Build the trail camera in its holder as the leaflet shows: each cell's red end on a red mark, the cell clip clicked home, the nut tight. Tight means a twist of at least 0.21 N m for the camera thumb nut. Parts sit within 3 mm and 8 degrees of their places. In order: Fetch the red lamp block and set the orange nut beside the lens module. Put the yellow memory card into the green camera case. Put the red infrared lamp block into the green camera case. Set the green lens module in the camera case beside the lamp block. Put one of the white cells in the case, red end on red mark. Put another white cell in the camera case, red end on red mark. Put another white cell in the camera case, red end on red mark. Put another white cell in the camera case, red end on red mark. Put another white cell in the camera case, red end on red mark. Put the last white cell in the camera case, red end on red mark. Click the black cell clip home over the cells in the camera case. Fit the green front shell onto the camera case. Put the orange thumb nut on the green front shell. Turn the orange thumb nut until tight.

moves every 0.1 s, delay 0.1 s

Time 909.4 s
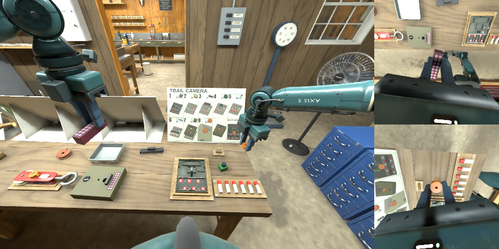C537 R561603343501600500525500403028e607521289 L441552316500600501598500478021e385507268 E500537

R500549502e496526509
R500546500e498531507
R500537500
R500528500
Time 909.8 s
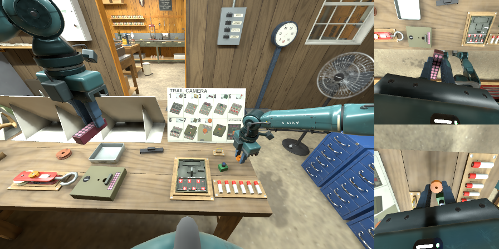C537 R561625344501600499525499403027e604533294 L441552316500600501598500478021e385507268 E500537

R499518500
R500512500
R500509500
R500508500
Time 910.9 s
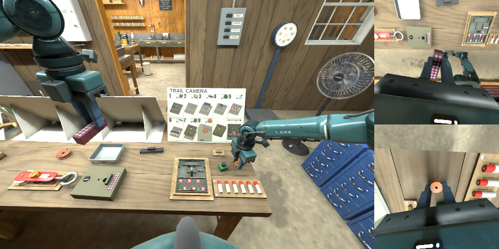C537 R561633344501600500525500403027e603540296 L441552316500600501598500478021e385507269 E500537

hold
hold
hold
R500499500
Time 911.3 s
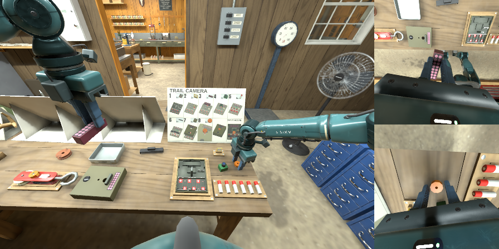C537 R561633344501600500525500403038e603539296 L441552316500600501598500478021e385507268 E500537

R500493500
R500485501
R496473504
R490464509500502500484
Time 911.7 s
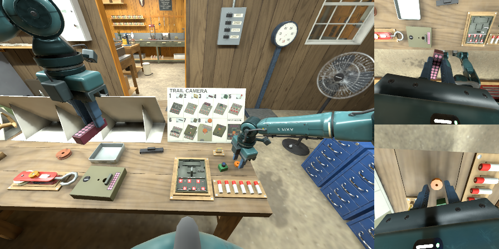C537 R560628344501600500525500403038e603538295 L441552316500600501598500478021e385507268 E500537

R479471521500508500500
R468484532500514500500e465497521
R465494534499515500500e458504523
R468499531500513501500e460506519
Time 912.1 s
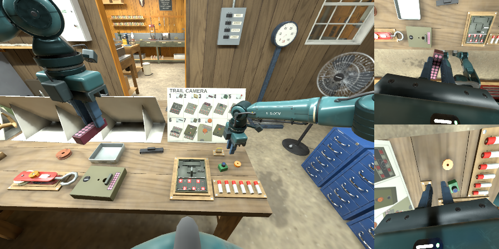C537 R550618355501600500510500401022e595534300 L441552316500600501598500478021e385507268 E500537

R479505519501508501500e473508512
R491508509501504500500
R498507503
hold
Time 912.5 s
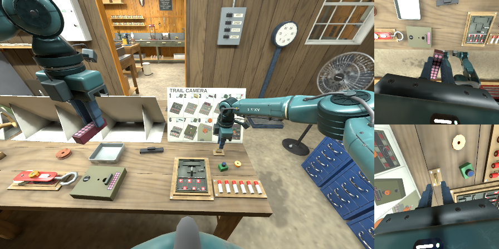C537 R542620362500600500499500400022e583537305 L441551316500600501598500478021e385507268 E500537

hold
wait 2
R501503501
R501507501500501500500
R500512501
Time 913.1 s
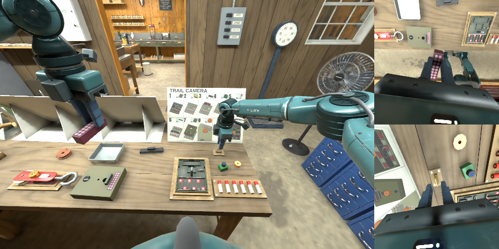C537 R542620362500600500499500400022e583538306 L441551316500600501598500478021e385507268 E500537

R500514500
R500512500
R500508500
R500505500
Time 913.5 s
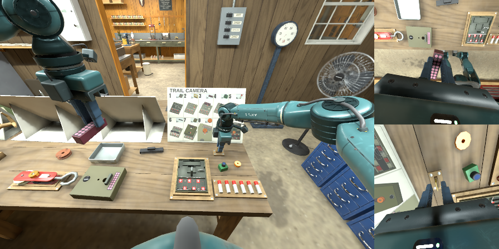C537 R542626363500600500499500400022e581541306 L441551316500600501598500478021e385507268 E500537

hold
hold
R500500500500500500478
hold
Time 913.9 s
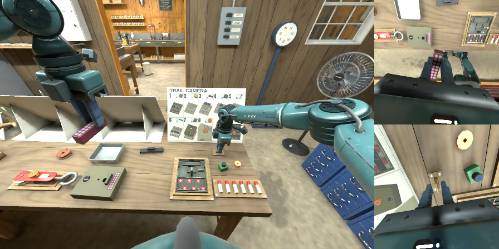C537 R542627363500600500499500400022e581542306 L441551316500600501598500478021e385507268 E500537

hold
hold
hold
hold
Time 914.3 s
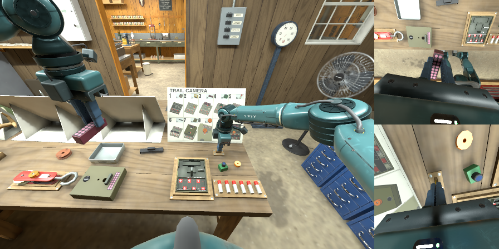C537 R542627362500600500499500400001e581542306 L441551316500600501598500478021e385507268 E500537

hold
hold
R500493500
R499486499
R495476494
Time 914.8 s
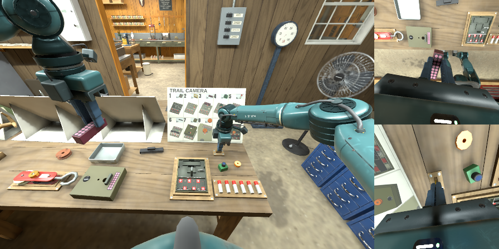C537 R542626362500600500499500400001e581541306 L441551316500600501598500478021e385507268 E500537

R489470486
R478478474
R469491464499500500500
R466498460
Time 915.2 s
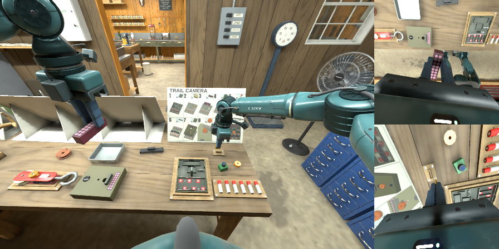C537 R537615356500600501499501400001e584533305 L441551316500600501598500478021e385507268 E500537

R466500459
R469502462500499500500e489489502
R473503468
R483508481
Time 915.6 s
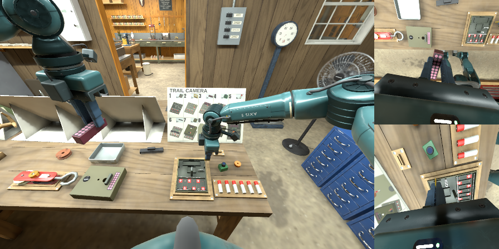C537 R522615339500600501499501400001e581529305 L441552316500600501598500478021e385507268 E500537

R494511493
R499508498
hold
hold
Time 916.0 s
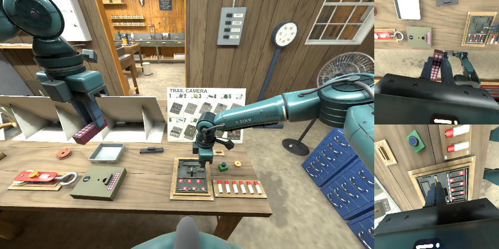C537 R518619333500600500499500400001e578529306 L441552316500600501598500478021e384507268 E500537

hold
hold
R500506501499500500500
R499511502499501500500
R498513501
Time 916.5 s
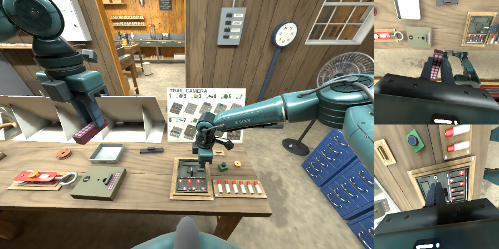C537 R517620333500600500499500400001e578530306 L441552316500600501598500478021e385507268 E500537

R499512501
R500511500
R500508500
R500505500
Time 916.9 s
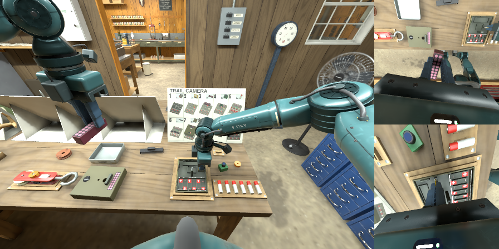C537 R517625334500600499499499400001e576534307 L441552316500600501598500478021e385507268 E500537

hold
hold
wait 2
R500502500500500500513
hold
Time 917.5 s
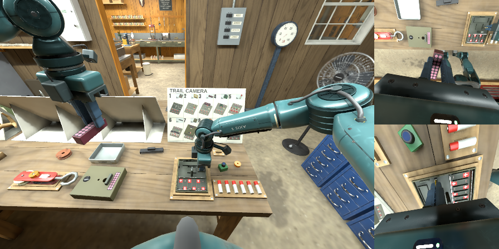C537 R517626334500600499499499400001e576534307 L441552316500600501598500478021e385507268 E500537

hold
hold
R500495500
R500489500
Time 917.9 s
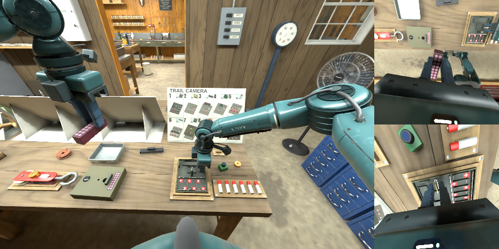C537 R517626334500600499499499400014e576534307 L441552316500600501598500478021e385507268 E500537

R500479500 L503501501500502500500
R500466500 L508504503500504500500
R501454500 L517509506500509500500
R502447500 L527515510500515500500
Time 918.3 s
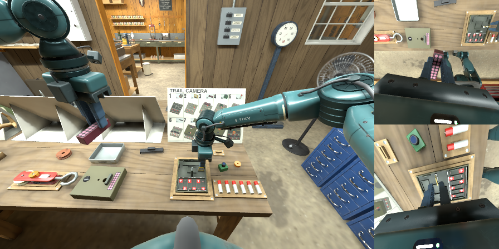C537 R517614334500600500498500400014e578529306 L443553317500600501596500474021e386507270 E500537

R508445497e513469488 L536520514500520500500
R518446493 L542523516500524500500
R529450490 L545524517500525500500e533502532
R537455486 L546525517500525499500e535504531
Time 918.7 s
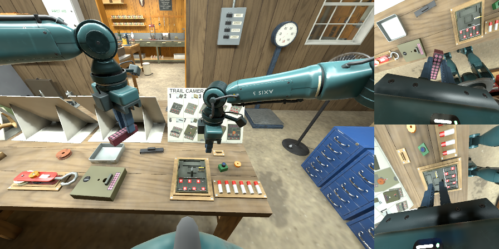C537 R523590332500600500498500400014e585516300 L459562323500600500583500445021e395507281 E500537

R542458484 L546524517500525499500e536507529
R544459484 L545524517501525500500
R544460484 L545524517501525500500
R543460484 L545524517500525499500
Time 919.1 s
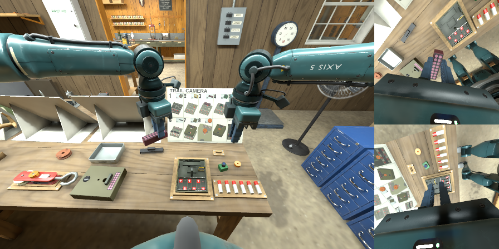C537 R541571325499600500498500400014e602509287 L479573331500600501556500417021e412510295 E500537

R541462485e527495467 L545525517500525499500
R536466486 L544526517501525500500
R528474489 L541529516501526500500e542519513
R519483494500500499500 L537535514501526500500e538522510
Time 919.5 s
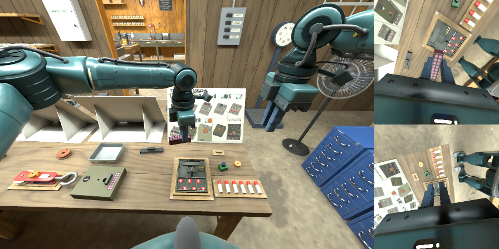C537 R558555319499600500498500400014e615507273 L498584339501600500521500402021e430519304 E500537

R510491497 L529541512501520500500e532526508
R504497499 L521546509500509499500e525529506
L513548506500502499500e517530504
L506546503e510526502
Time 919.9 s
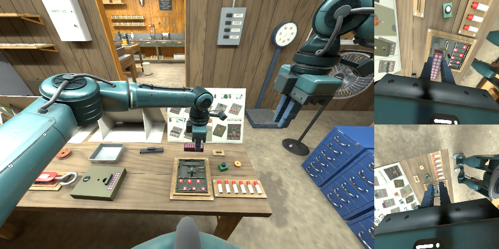C537 R562552317500600500498500400014e618508269 L510603343501600500498500400021e445530308 E500537

L502536501
L500523501
L499512500
L499505500
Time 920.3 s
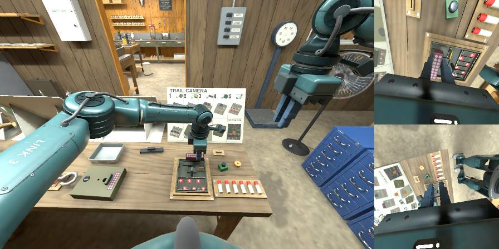C537 R562551317500600500498500400014e618508269 L511617344501600501498501400021e449539309 E500537

hold
hold
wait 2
L497503501
L494508501499499500500
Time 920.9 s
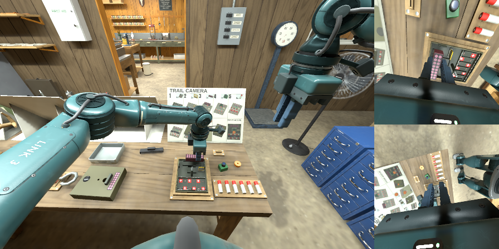C537 R562551317500600500498500400014e618508269 L511618344501600501498501400021e449540309 E500537

L493511501499498500500
L494511502
L497510501
L499510500
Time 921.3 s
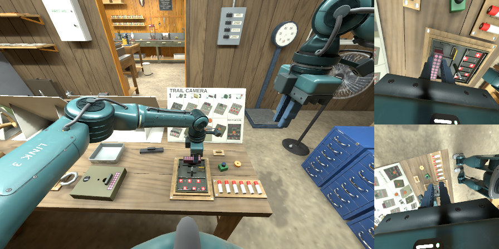C537 R562551317500600500498500400014e618508269 L508623344501600500500500400021e447542309 E500537

L500509500
L500507500
L500504500
hold
